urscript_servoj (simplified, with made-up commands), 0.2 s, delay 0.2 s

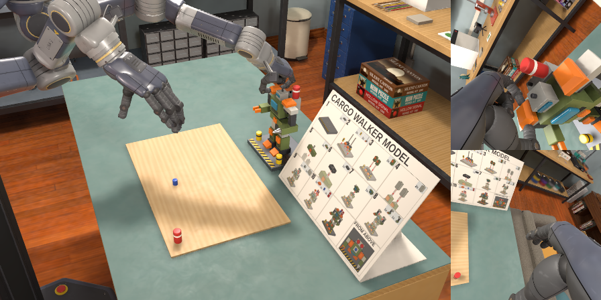R joints -66 83 51 102 -71 -98 -26, 483 -61 411, 0 0 -100, 100 0 0, 96, tips 15 -12 123, 21 106 124, 4 106 125, -13 107 122, -28 104 102. L joints 39 88 -108 45 58 -65 52, 648 487 196, -20 27 -94, -78 -62 -1, 18, tips 16 -22 107, 18 -67 108, 6 -45 63, -10 -43 56, -22 -42 51. Torso joints 696. Base. Camera 827 -809 914, -20 78 -59, 97 25 -1
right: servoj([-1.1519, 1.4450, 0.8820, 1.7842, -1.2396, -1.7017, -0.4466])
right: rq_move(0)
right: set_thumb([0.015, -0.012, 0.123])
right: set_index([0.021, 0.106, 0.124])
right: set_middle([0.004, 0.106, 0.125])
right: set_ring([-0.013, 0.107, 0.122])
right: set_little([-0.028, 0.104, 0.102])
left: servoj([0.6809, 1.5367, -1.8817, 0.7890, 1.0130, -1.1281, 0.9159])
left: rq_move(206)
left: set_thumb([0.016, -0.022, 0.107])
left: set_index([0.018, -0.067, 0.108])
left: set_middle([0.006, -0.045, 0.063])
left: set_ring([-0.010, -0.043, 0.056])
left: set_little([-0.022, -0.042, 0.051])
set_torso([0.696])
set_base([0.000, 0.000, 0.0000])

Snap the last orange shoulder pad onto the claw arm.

right: servoj([-1.1495, 1.4448, 0.8842, 1.7749, -1.2378, -1.6984, -0.4408])
left: servoj([0.6634, 1.5118, -1.8833, 0.7531, 1.0045, -1.1105, 0.9121])
left: rq_move(245)
left: set_thumb([0.017, -0.032, 0.103])
left: set_index([0.020, -0.053, 0.101])
left: set_middle([0.006, -0.045, 0.064])
left: set_ring([-0.011, -0.042, 0.057])
